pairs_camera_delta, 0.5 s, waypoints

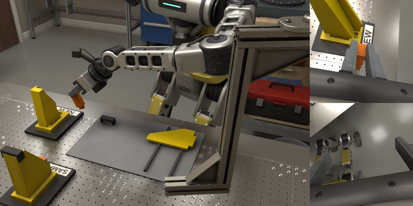R -332 -333 1094, 0 85 53, -75 -35 56, 110. L -253 -36 997, -69 42 59, 36 -50 79, 15. Base. Camera 1422, 0 -84 -53

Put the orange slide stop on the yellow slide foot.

R: position x=+0 y=+0 z=+0 | L: position x=-43 y=+0 z=+10 rotation rx=+6.9 ry=-9.8 rz=+15.6 grip=-15 | base forward=+0 left=+0 turn_left=+0.0
